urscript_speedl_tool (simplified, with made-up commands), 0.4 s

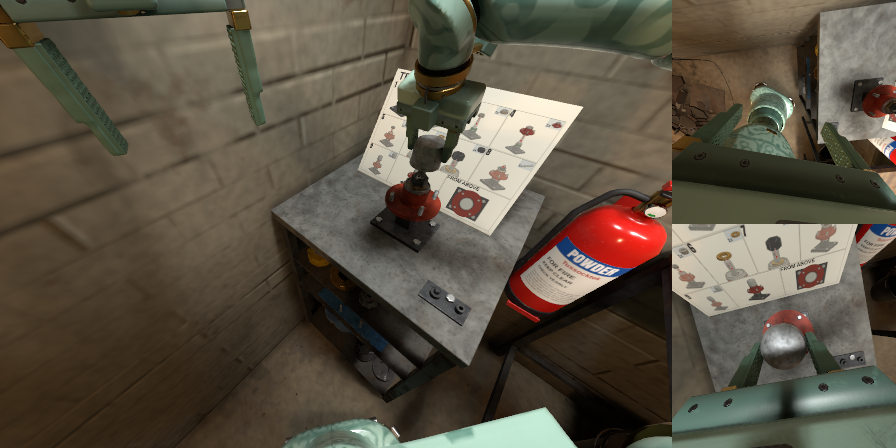R 174 211 389, 24 94 25, 73 0 -69, 58. L -134 87 208, 0 100 2, 89 -1 46, 110. Base. Camera 431, 0 73 68, 100 0 0

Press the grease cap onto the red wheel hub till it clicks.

right: speedl(in_tool([-0.028, 0.000, 0.079, 0.01, -0.02, 0.00]), a=5)
right: rq_move(143)
left: speedl(in_tool([0.000, 0.000, 0.000, 0.00, 0.00, 0.00]), a=5)
left: rq_move(0)
set_base([0.000, 0.000, 0.000])
